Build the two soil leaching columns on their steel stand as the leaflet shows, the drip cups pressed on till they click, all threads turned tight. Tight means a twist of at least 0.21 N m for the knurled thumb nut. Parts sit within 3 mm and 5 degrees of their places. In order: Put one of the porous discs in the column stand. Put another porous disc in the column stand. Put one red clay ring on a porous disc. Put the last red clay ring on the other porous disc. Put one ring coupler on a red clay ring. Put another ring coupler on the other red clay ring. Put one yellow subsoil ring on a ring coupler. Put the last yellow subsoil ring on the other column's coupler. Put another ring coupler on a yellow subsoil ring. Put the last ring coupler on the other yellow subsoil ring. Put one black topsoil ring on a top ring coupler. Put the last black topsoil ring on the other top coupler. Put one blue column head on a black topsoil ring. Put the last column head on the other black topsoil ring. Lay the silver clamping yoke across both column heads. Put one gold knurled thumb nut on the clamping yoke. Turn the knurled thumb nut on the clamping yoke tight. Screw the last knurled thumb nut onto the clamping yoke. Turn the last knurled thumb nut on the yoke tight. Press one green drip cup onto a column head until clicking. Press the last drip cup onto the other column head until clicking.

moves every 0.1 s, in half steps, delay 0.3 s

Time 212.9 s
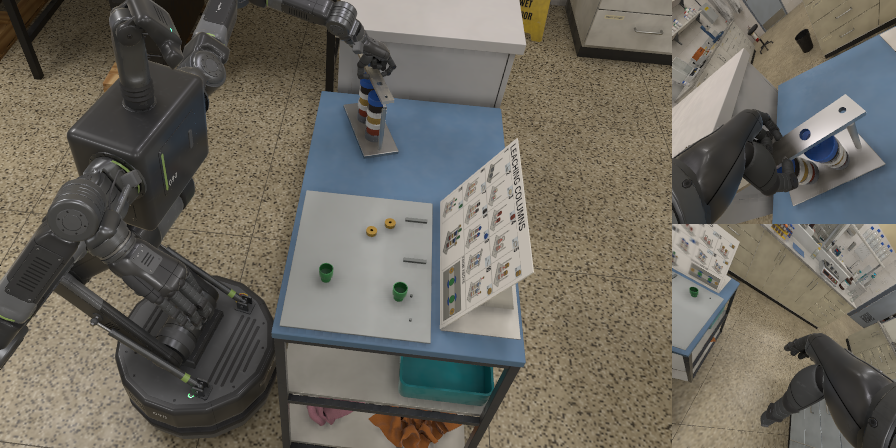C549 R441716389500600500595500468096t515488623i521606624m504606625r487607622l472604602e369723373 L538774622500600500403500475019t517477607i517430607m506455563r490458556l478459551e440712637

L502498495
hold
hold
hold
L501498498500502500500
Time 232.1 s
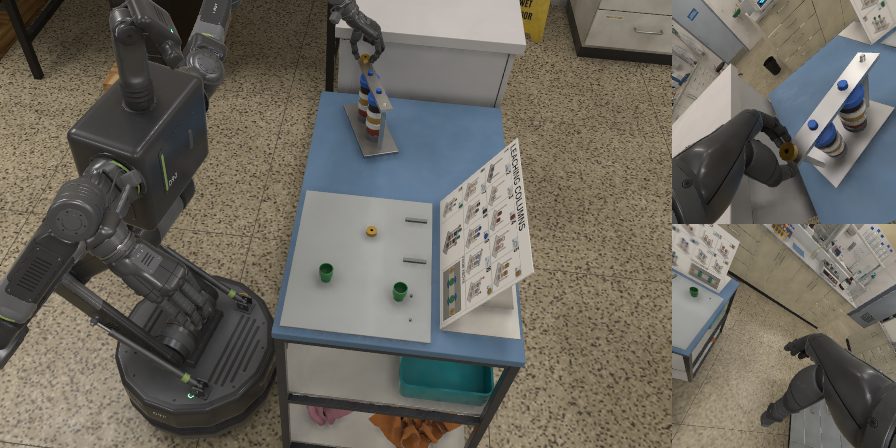C549 R441716389500600500595500468096t515488623i521606624m504606625r487607622l472604602e369723373 L532772648500600500401500515031t515477624i524430625m506432625r490457556l478458551e434714638

L537498516r500500504l500500503
L548498515r500500502l500500502
L550498505r500500502l500500502
L544498484t501494499
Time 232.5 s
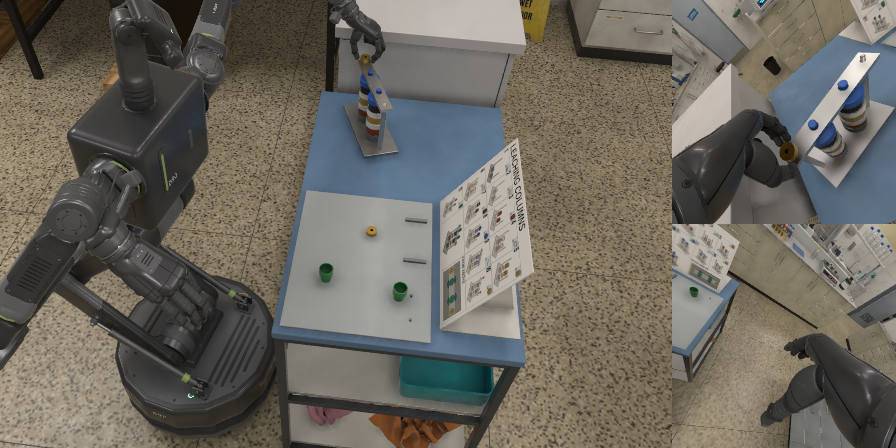C549 R441716389500600500595500468096t515488623i521606624m504606625r487607622l472604602e369723373 L533772648500600500401500514034t515478624i524429625m506429625r490459562l479461557e435714638

L531500464t502493499r500501501
L509498454t503495500r500501501
L485498454t505497500
L465498470t506501501
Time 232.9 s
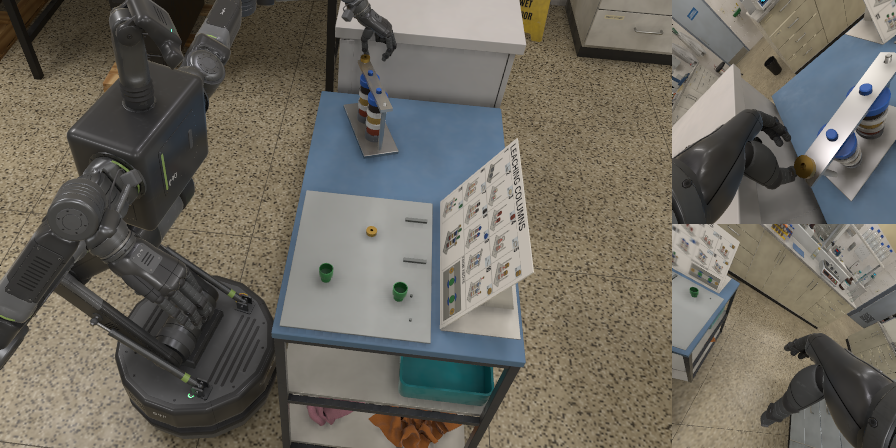C549 R441715389500600500595500468096t515488623i521606624m504606625r487607622l472604602e369723373 L542772650500600500401500515036t512480624i524429625m506429625r490459565l479461559e444719637

L456500490t504504501
L461500514t502506501
L470502533t499508501
L492500544t496508501
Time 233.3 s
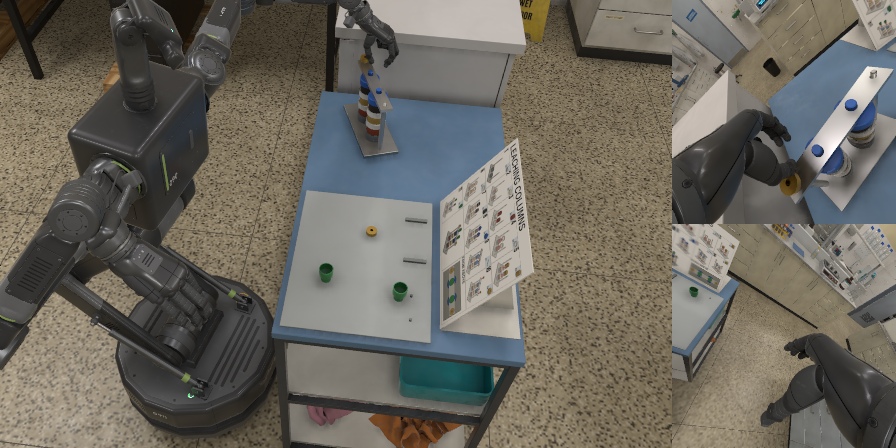C549 R441716389500600500595500468096t515488623i521606624m504606625r487607622l472604602e369723373 L541772642500600500401500515028t516472623i524429625m506429625r490460566l479461559e441717638

L513502545t493506501
L533502530t491501500
L546502509t492496500
L544500484t496493499
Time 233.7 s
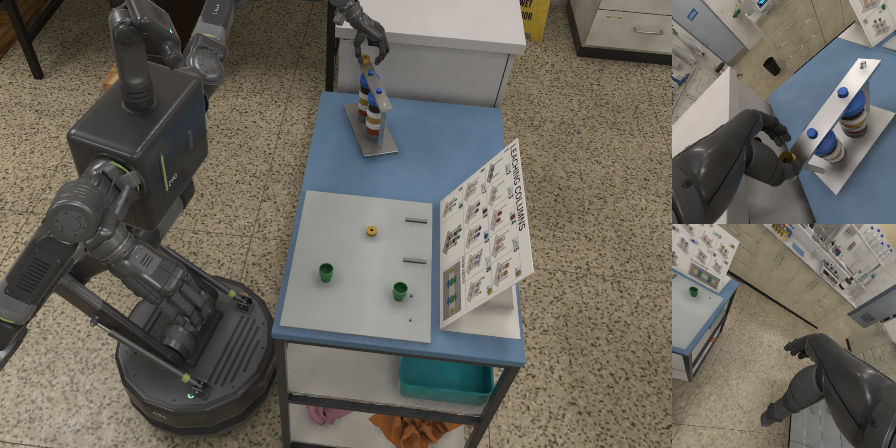C549 R441716388500600500595500468096t515488623i521606624m504606625r487607622l472604602e369723373 L535772646500600500401500514036t523480625i524429625m506429625r490460566l479461559e436715638

L531498465t499493499
L509496456t502495499
L487496455t505496500
L468498468t507500501
